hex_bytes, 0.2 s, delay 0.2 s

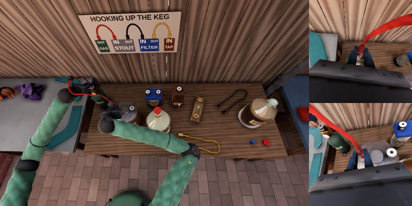R -300 830 387, -9 63 77, 99 0 11, 18. L -500 812 560, 19 61 77, 97 -1 -23, 18. Base. Camera 1125, -5 89 44, 100 5 0

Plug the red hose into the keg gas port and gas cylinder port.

7D17F7826800800800FFF7CB7FE823800800800FFF800800800
